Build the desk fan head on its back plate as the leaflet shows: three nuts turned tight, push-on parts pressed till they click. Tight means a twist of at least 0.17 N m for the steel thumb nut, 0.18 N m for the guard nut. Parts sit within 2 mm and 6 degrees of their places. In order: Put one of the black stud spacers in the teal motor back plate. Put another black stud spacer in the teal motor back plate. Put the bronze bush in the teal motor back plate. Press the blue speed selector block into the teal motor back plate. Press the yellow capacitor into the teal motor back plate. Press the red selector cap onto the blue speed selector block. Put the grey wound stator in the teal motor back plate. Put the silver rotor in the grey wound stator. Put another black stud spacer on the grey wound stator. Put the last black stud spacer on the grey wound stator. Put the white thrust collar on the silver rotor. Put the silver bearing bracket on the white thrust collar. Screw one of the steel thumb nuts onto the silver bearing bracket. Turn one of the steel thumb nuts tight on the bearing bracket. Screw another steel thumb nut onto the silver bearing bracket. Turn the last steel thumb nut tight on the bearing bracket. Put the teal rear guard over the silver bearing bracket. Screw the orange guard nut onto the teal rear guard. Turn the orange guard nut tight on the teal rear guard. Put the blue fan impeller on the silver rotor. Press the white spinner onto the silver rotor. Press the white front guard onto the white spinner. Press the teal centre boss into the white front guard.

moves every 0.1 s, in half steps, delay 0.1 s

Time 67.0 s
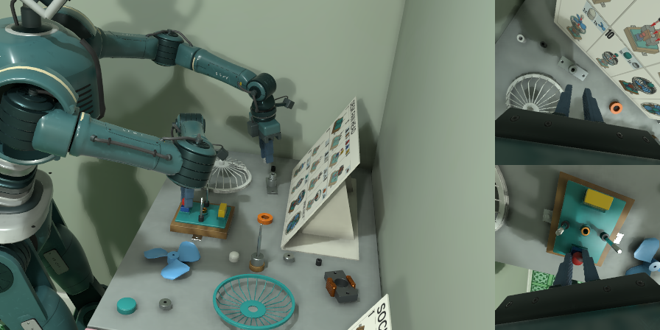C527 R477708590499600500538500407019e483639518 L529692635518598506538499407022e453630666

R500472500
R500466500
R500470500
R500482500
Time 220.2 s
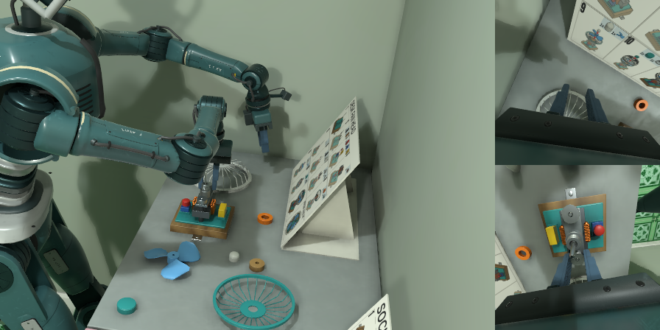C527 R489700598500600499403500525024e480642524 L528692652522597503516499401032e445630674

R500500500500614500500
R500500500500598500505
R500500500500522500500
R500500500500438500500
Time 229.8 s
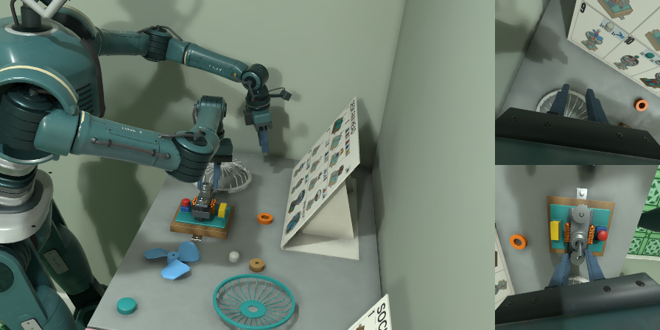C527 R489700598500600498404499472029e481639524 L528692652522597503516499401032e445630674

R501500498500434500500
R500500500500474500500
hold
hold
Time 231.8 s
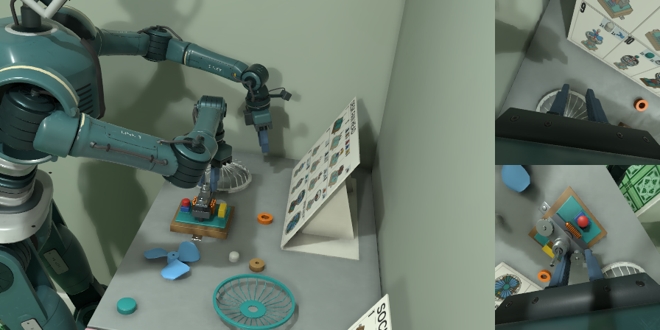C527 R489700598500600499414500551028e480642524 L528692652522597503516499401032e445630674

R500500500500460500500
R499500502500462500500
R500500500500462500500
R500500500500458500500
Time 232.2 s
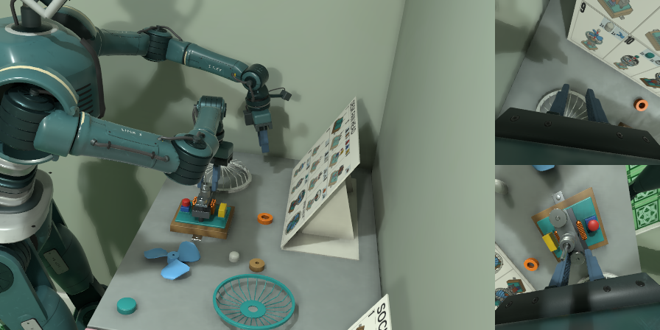C527 R489700598500600499404500527028e481641524 L528692652522597503516499401032e445630674

R500500500499434502500
R499500502499406502500e501494498
R500500500500392500500
R500500500500402500490
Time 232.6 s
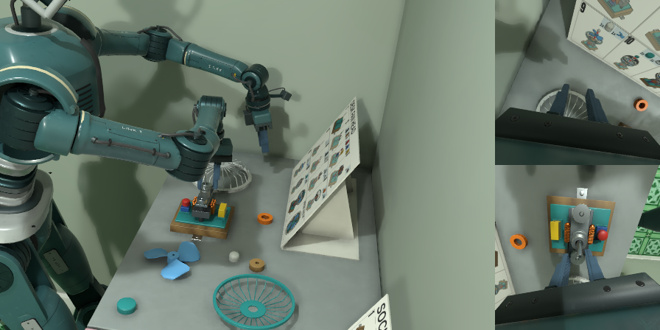C527 R489700598500600499404499473028e481639525 L528693652522597503516499401032e445630674

R501498498500478500500
R500500500502560501500
R500500500500604500500
R500500500500614500500
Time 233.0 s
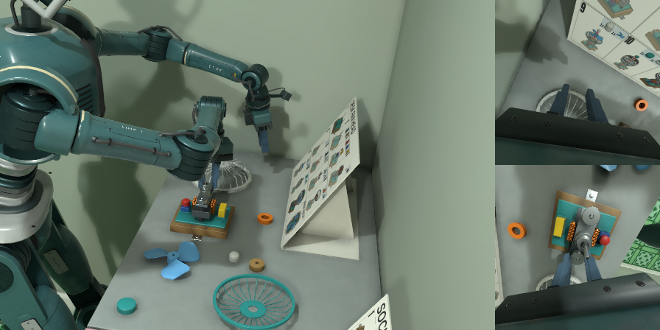C527 R489700597500600499404499474023e482638524 L528692652522597503516499401032e445630674

R500500500500496500500
hold
hold
hold
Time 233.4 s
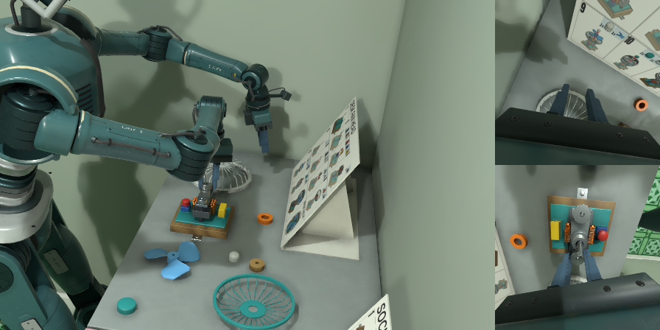C527 R489700598500600499402499482023e482639524 L528692652522597503516499401032e445630674

hold
R500500500500500500490
hold
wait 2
R500500500500512500500
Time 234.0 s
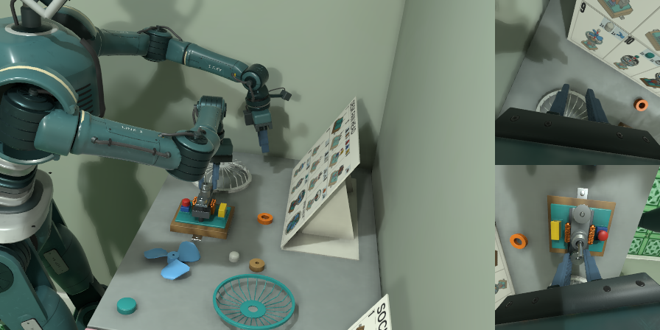C527 R489700598500600499402499482023e482639524 L528692652522597503516499401032e445630674

R500500500500526500500
R500500500500534500500
R500500500500534500500
R500500500500524500500
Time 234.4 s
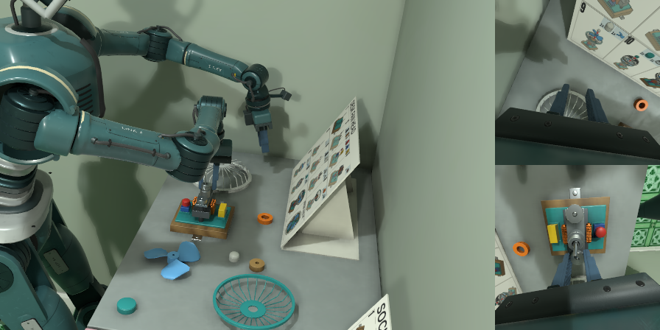C527 R489700598499600499400499502023e481639524 L528692652522597503516499401032e445630674

R500500500500490500500
hold
hold
hold
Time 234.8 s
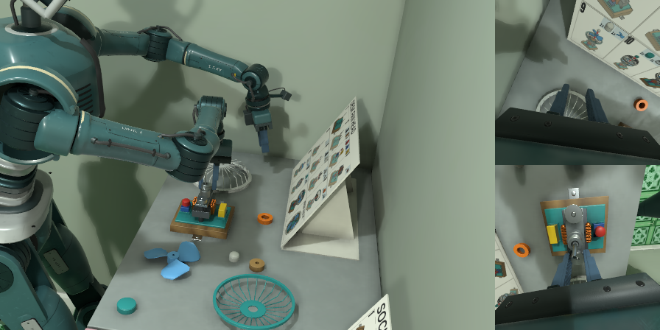C527 R489700598499600499400499499023e481639524 L528692652522597503516499401032e445630674

hold
R500500500500498500515
R500500500500498500509
hold
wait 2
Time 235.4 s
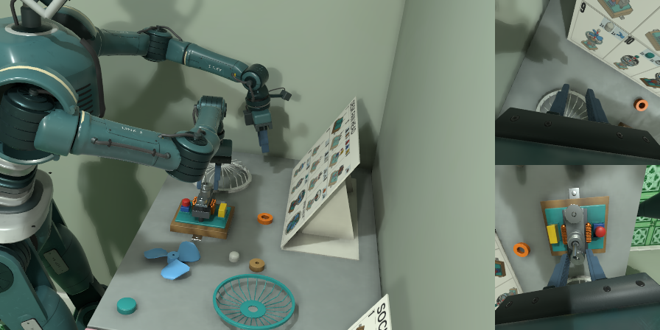C527 R489700598499600499400499498032e481639524 L528692652522597503516499401032e445630674

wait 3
R500492500
R500476500
R500454500
R500434500
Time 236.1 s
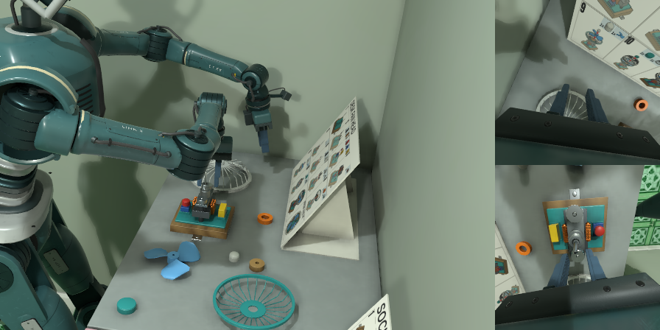C527 R489696598500600499400500498032e482638524 L528692652522597503516499401032e445630674

R502422491500500500489
R503420470
R505438444
R509472419
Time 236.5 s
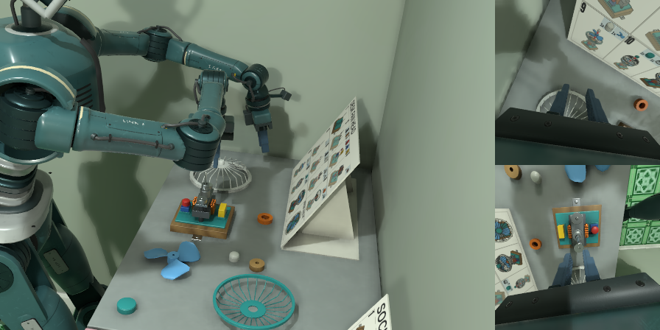C527 R490679591500600499400500498021e486630518 L528692652522597503516499401032e445630674

R512504406
R514524400499498502500
R511530400
R511534400
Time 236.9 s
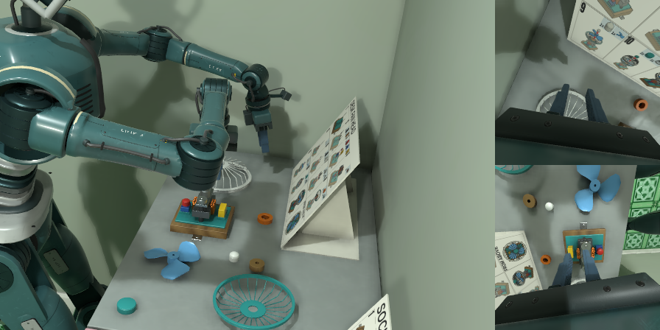C527 R492681574500600499400500497021e487631503 L528692652522597503516499401032e445630674

R511532400
R511532403500498500500
R511530403
R511530403
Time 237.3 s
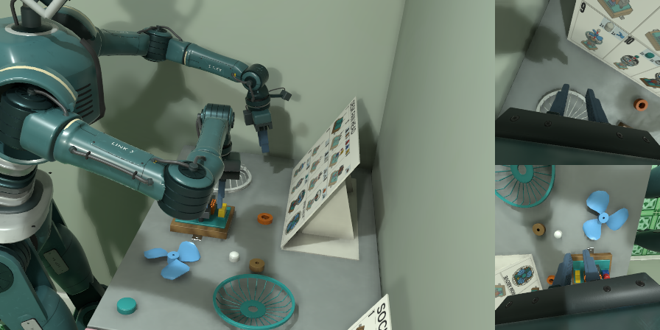C527 R494688553500600499400500496021e484634482 L528692652522597503516499401032e445630674

R511532403
R513532404
R513532401500498500500
R511530403
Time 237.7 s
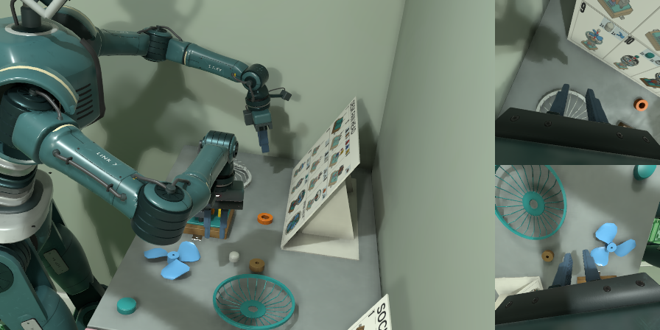C527 R497695530500600500400500495021e474634460 L528692652522597503516499401032e445630674

R511530403
R512532406
R510534417
R507534442
